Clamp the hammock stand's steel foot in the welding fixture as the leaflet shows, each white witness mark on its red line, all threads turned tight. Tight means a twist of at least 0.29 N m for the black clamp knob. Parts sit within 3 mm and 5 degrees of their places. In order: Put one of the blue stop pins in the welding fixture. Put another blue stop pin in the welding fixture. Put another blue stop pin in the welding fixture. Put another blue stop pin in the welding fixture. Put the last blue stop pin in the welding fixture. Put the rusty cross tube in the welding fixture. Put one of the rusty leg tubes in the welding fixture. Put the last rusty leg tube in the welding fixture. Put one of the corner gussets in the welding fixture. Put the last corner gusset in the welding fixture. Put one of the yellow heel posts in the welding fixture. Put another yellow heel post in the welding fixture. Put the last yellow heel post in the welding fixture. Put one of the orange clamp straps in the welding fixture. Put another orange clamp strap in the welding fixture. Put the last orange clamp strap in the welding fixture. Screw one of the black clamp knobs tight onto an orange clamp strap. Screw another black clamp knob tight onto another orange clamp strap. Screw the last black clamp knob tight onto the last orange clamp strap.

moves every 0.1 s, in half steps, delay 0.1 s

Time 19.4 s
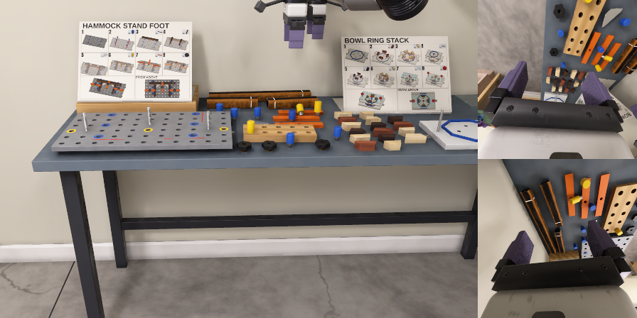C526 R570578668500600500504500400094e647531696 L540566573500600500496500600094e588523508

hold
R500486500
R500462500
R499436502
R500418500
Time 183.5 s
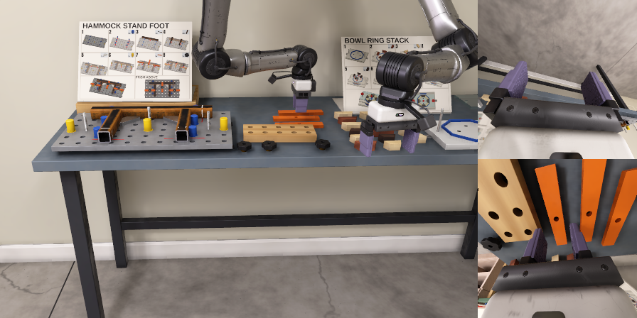C526 R554636622500600500495500600042e480580590 L584607479500600500402500480094e641564538

R498518499
hold
hold
R498510499500498500500
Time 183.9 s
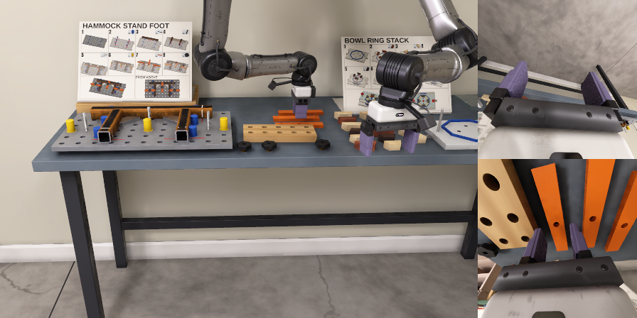C526 R554638622500600500495500600042e481581589 L584607479500600500402500480094e641564538

R499520497
R501522498
R501518498
R501516498
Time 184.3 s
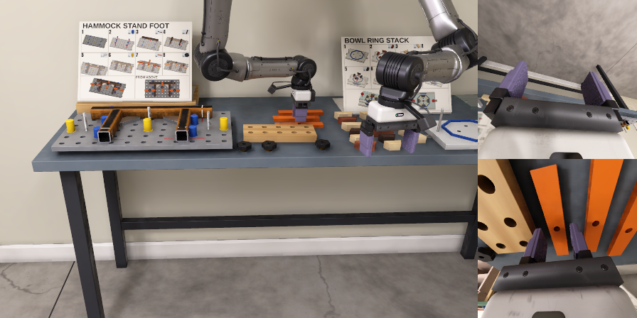C526 R554642622500600500495500600042e481581588 L584607479500600500402500480094e641564538

R500516500
R500518500
R500522500
R500518500
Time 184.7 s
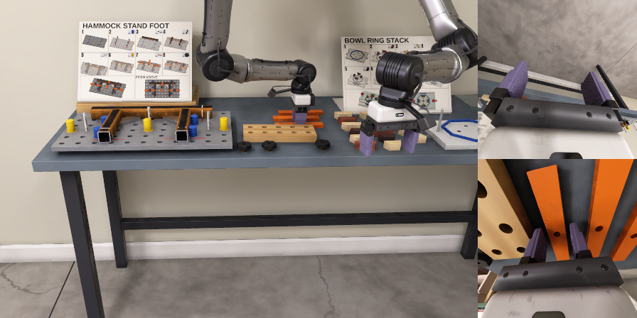C526 R554647622500600500495500600042e482581588 L584607479500600500402500480094e641564538

R500510500
hold
hold
R500500500500500500460
R500500500500500500460
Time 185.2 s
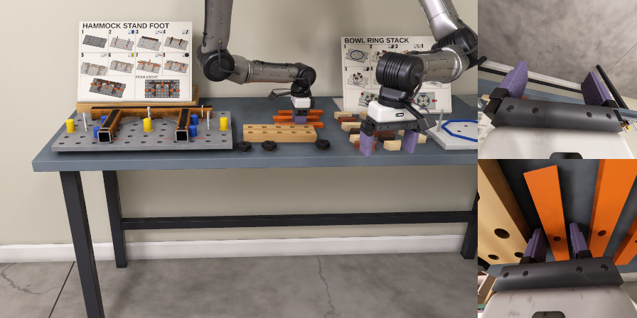C526 R554648622500600500495500600042e483581588 L584607479500600500402500480094e641564538

R500500500500500500460
R500500500500500500460
hold
hold
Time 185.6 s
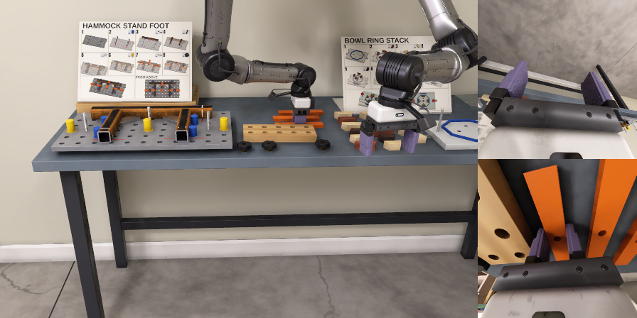C526 R554648622500600500495500600030e483581588 L584607479500600500402500480094e641564538

R500496500
R500476500
R498448499
R488422496
R475404492e462494497
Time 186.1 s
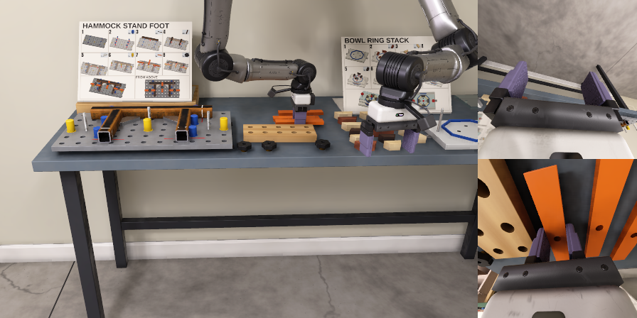C526 R554641621500600500495500600030e479581588 L585607479500600500402500480094e641564538

R455406487e448492488
R439420479
R420440472
R409460468
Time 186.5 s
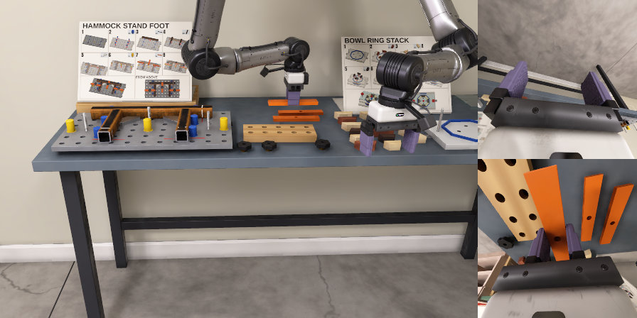C526 R543622618500600500495500600030e465578585 L585607479500600500402500480094e641564538

R401478465
R401490465e408464452
R401496465e409458449
R400498464e409448449
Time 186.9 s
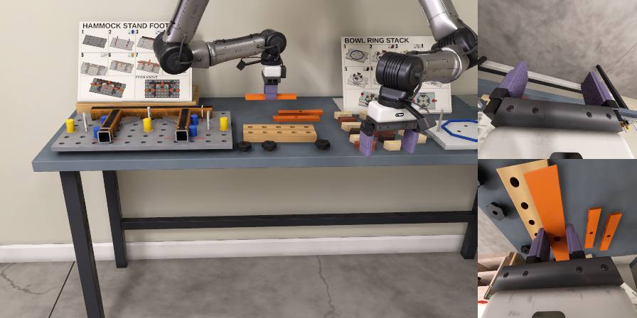C526 R522618611500600500495500600030e445570576 L584607479500600500402500480094e641564538

R400498464e411440449
R400498464e415434451
R400500464e419428451
R401500467e427422453
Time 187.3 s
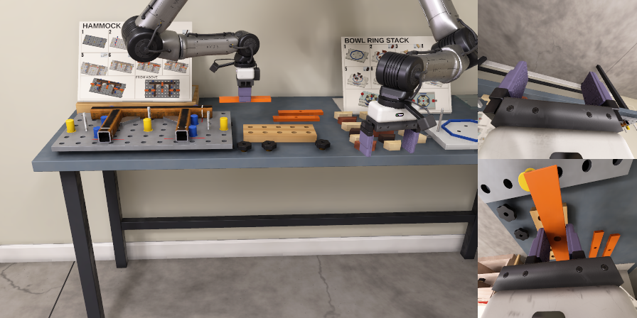C526 R500618603500600500495500600030e426556565 L584607479500600500402500480094e641564538

R401504465
R409506466500502500500
R430510474
R454514484
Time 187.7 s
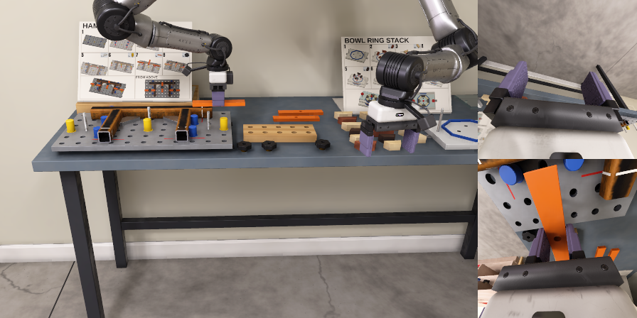C526 R480620596500600500495500600030e414540558 L584607479500600500402500480094e641564538

R479510492
hold
hold
R499502502
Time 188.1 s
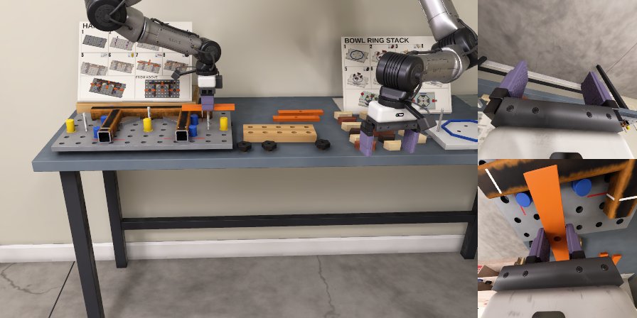C526 R476622595500600500495500600030e413538557 L585607479500600500402500480094e641564538

R497506501
R498510499
R500516500
R502522501
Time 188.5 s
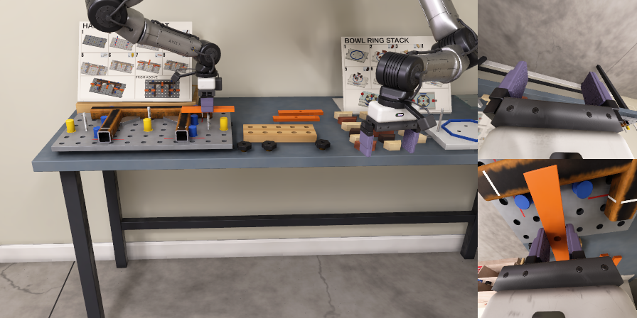C526 R476625595500600500495500600030e414540557 L584607479500600500402500480094e641564538

R502526501
R498522499
R498514499
R499506502
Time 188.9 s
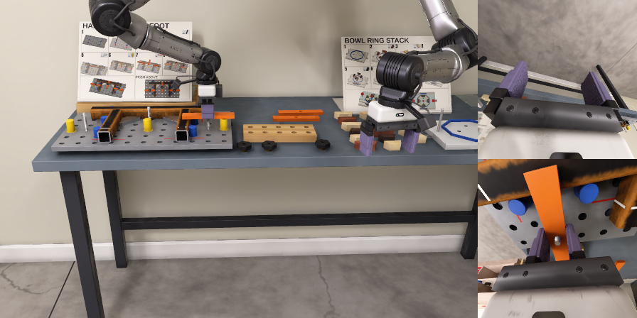C526 R476629595500600500495500600030e416542557 L585607479500600500402500480094e641564538

hold
hold
R500502500500500500512
hold
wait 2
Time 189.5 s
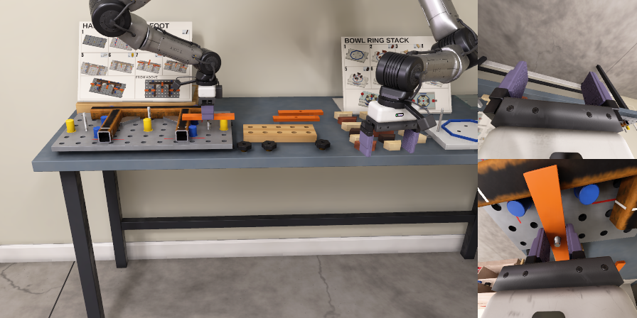C526 R476630595500600500495500600035e416542557 L584607479500600500402500480094e641564538

hold
hold
R500496500
R500482500
R502466501
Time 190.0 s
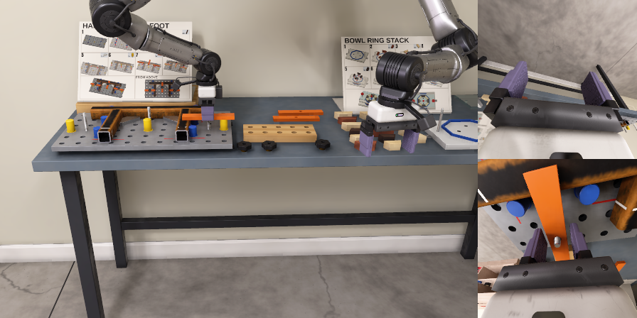C526 R476629595500600500495500600042e415542557 L584607479500600500402500480094e641564538

R508472506
R521486512
R548496528e528544516
R571500542500500500506
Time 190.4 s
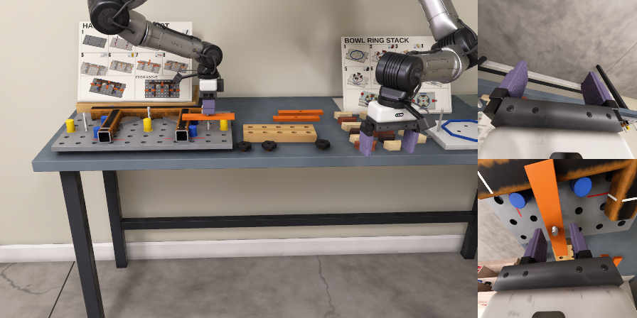C526 R479625597500600500495500600042e417545559 L584607479500600500402500480094e641564538

R585502549
R590500553
R592500554
R592500554e576564553
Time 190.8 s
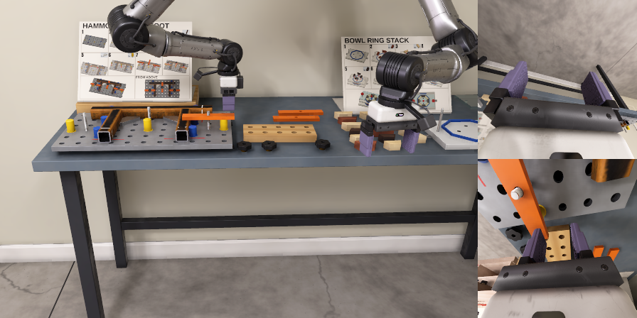C526 R497625607500600500495500600048e430560570 L584607479500600500402500480094e641564538

R592500554e579558552
R592500554e582550556
R592500554e583544559
R592498554e585536558
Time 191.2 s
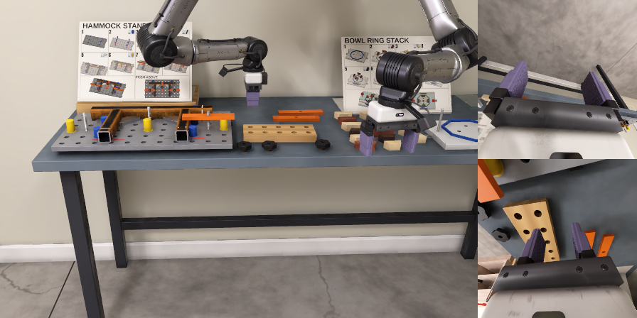C526 R517625619500600500495500600048e448571582 L584607479500600500402500480094e641564538

R592500554500502500500e588530557
R592500554
R592504552
R588510552
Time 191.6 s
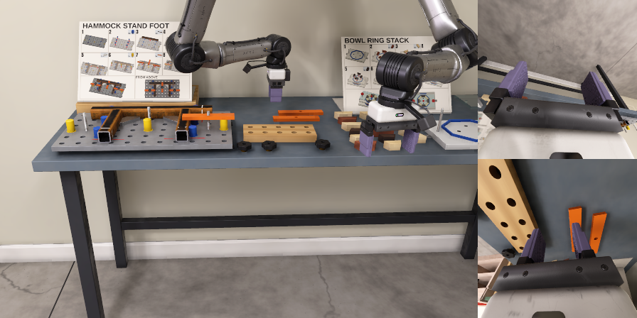C526 R538625630500600500496500600048e468576594 L584607479500600500402500480094e641564538

R576534544
R558556535
R531560518e547506503
R512548508
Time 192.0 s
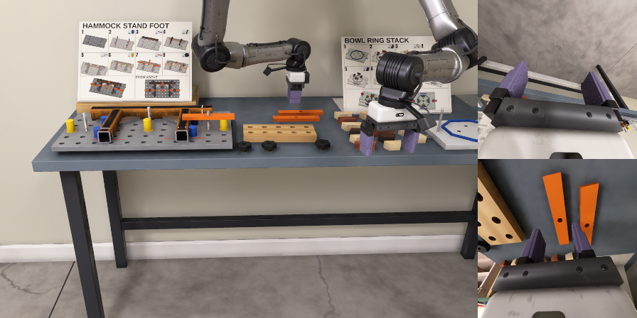C526 R553633639500600500496500600048e483577600 L585607479500600500402500480094e641564538

R500528500
hold
hold
hold
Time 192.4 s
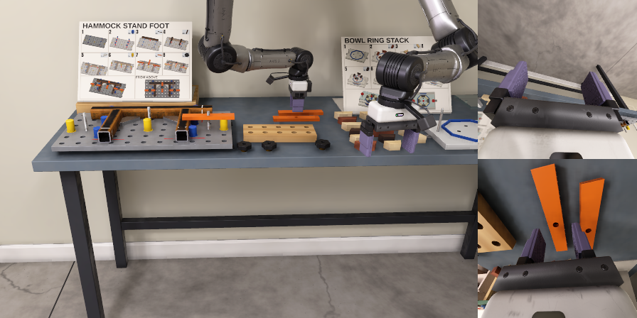C526 R553638639500600500496500600048e484578599 L584607479500600500402500480094e641564538

R501510498
R502520496
R503522495
R500518496
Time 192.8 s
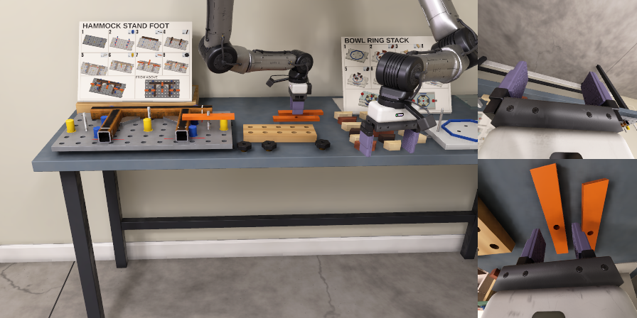C526 R554641639500600500496500600048e484578599 L584607479500600500402500480094e641564538

R499516497
R500514500
R500518500
R500522500
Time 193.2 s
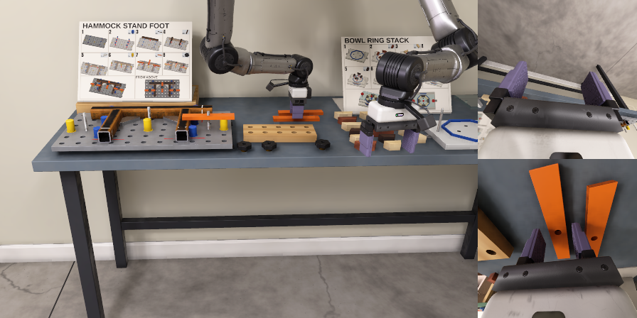C526 R554645638500600500496500600048e486578598 L584607479500600500402500480094e641564538

R500518500
R502510501
hold
hold
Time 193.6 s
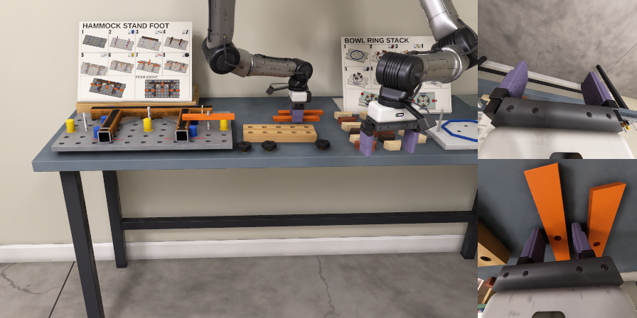C526 R554648638500600500496500600048e486578598 L584607479500600500402500480094e641564538

R500500500500500500460
R500500500500500500460
R500500500500500500460
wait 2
R500500500500500500460
hold
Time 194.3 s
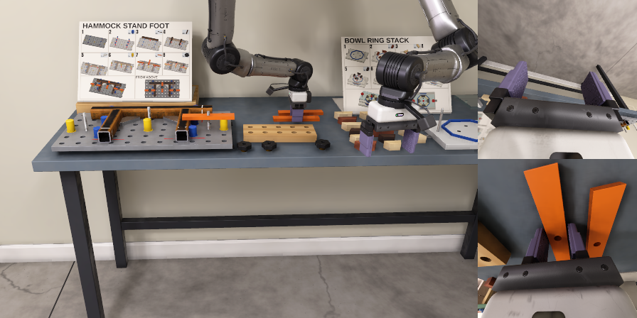C526 R554648638500600500496500600030e487578598 L584607479500600500402500480094e641564538

hold
R500496500
R498474499
R496444500
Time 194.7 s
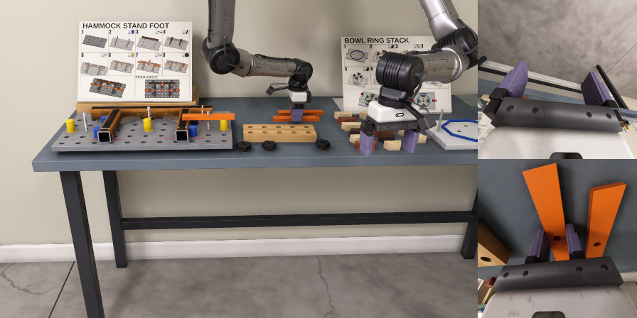C526 R554646638500600500496500600030e486578598 L585607479500600500402500480094e641564538

R487416500e465496498
R471400495
R450406484
R429420481
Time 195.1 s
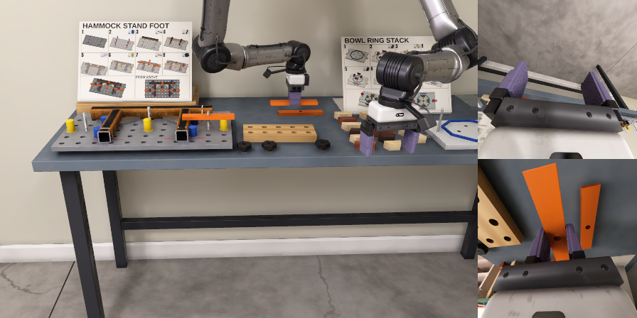C526 R548627637500600500496500600030e475577598 L585607479500600500402500480094e641564538

R412444474
R402462472e409482462
R394480470
R393492467
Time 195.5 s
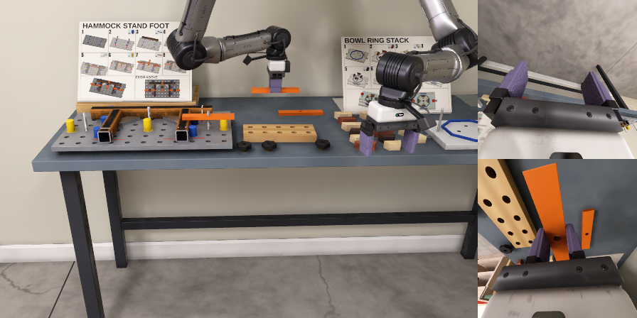C526 R527618631500600500496500600030e456572591 L585607479500600500402500480094e641564538

R393496469
R394498470e413458446
R394498470
R393498469
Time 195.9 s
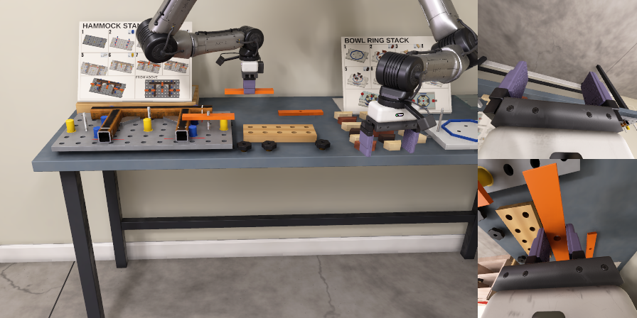C526 R504618625500600500496500600030e436563580 L585607479500600500402500480094e641564538

R392498471
R393498469e429434445
R395498468
R395498468
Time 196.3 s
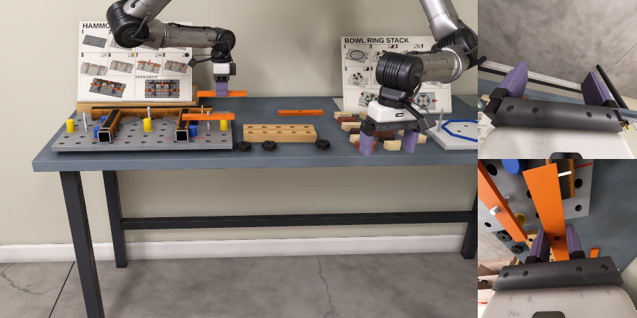C526 R481618618500600500496500600030e420548569 L585607479500600500402500480094e641564538

R392498471
R392498471499498502500
R393496469
R393496467
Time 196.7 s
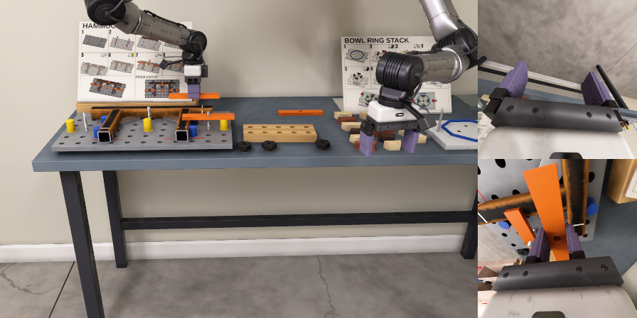C526 R458618612500600500496500600030e409531561 L584607479500600500402500480094e641564538

R393496469
R393498469
R393498469
R393498469
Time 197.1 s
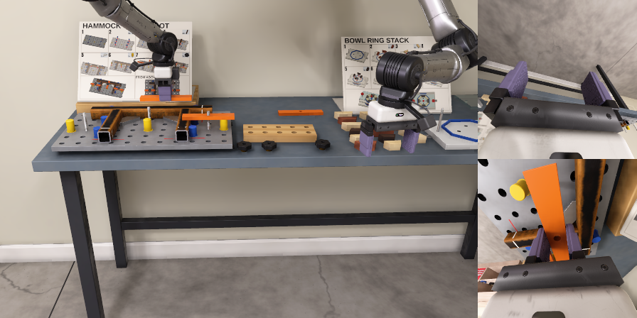C526 R437618606500600500496500600030e405519556 L585607479500600500402500480094e641564538

R393496469
R393496469
R393496469
R393496469
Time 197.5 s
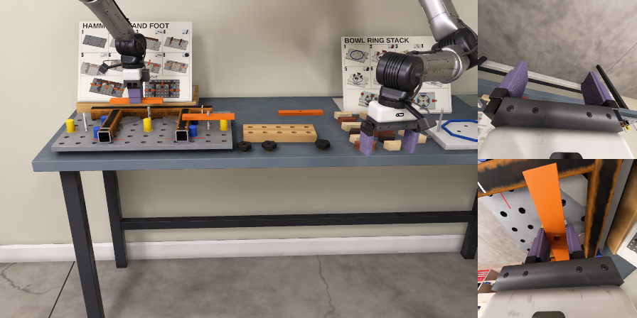C526 R414618600500600500496500600030e403508552 L585607479500600500402500480094e641564538

R393498469
R393498469
R396502471
R402506472
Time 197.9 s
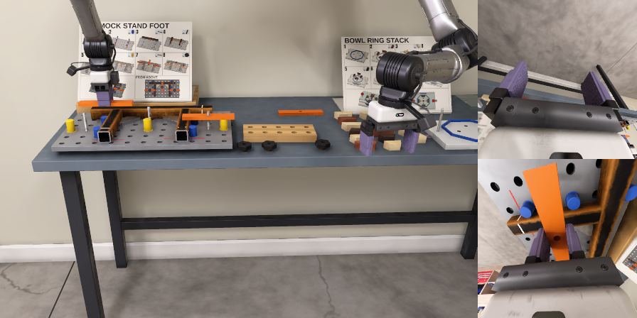C526 R388619593500600500495500600030e402504551 L585607479500600500402500480094e641564538

R426510479
R450512484
R477510493500500500500
hold
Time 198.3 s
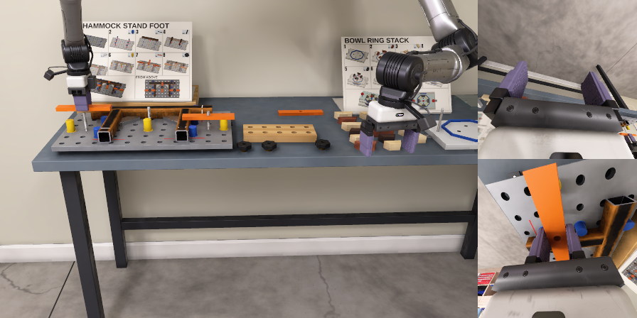C526 R376622590500600500495500600030e403508552 L585607479500600500402500480094e641564538

hold
hold
R497496501
R496498504
R497500505
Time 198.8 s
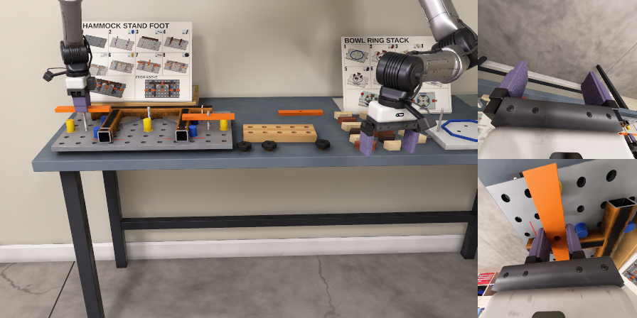C526 R376622590500600500495500600030e403508552 L585607479500600500402500480094e641564538

R501504503
R500510500e503514499
R500516500e504520500
R501522498e504528500
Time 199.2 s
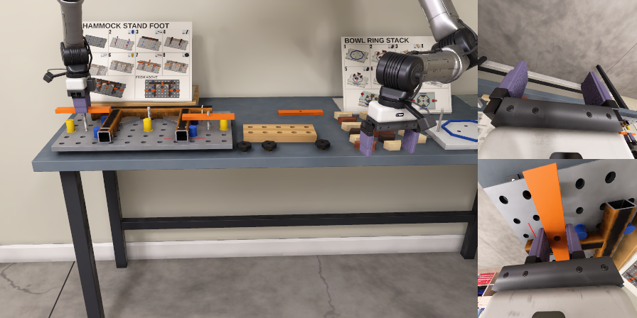C526 R376624590500600500495500600030e403511552 L585607479500600500402500480094e641564538

R500524500e504526506
R498522499e504524506
R497514501
hold
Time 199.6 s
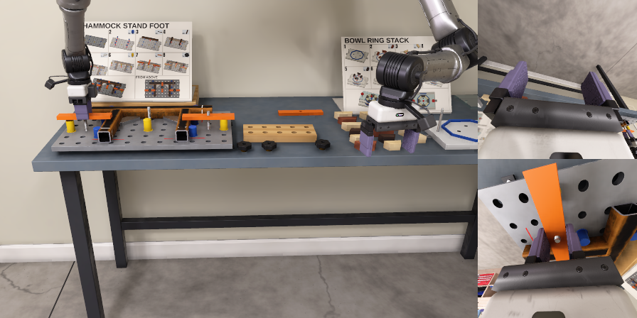C526 R376629590500600500495500600030e404515553 L585607479500600500402500480094e641564538

hold
R498498499
hold
R498500499500500500512
hold
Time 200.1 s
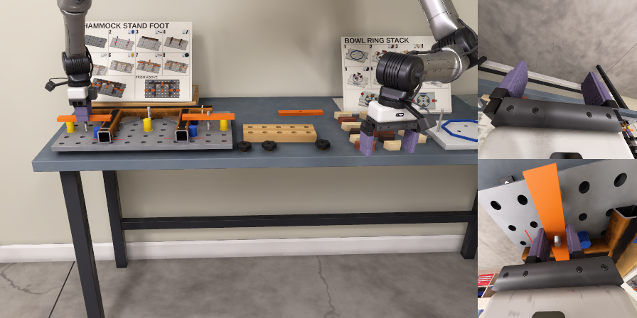C526 R376630590500600500495500600030e405517553 L585607479500600500402500480094e641564538

hold
hold
R504498502
R512478504
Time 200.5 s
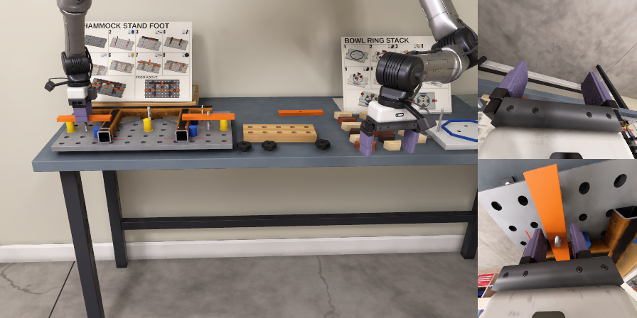C526 R376630590500600500495500600042e405517553 L584607479500600500402500480094e641564538

R524460510500500500506
R555458520
R589472533
R606484539
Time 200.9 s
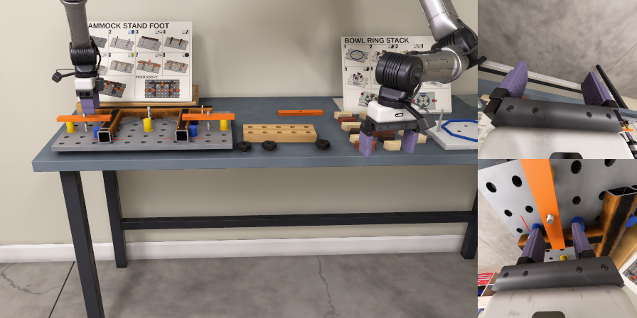C526 R388622594500600500495500600048e403508551 L584607479500600500402500480094e641564538

R608492540
R605496541
R606500539
R608502540
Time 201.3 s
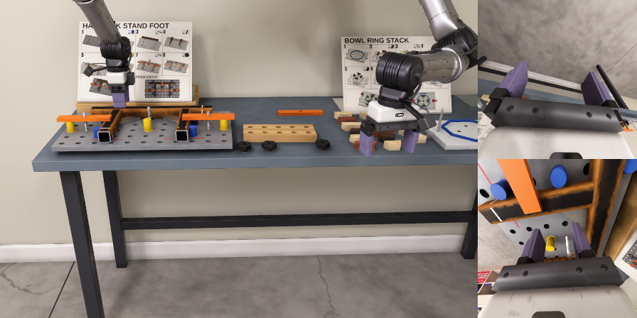C526 R411621602500600500495500600048e403510553 L584607479500600500402500480094e641564538

R608500540
R608500540
R606502539e514556521
R605502541e519564520
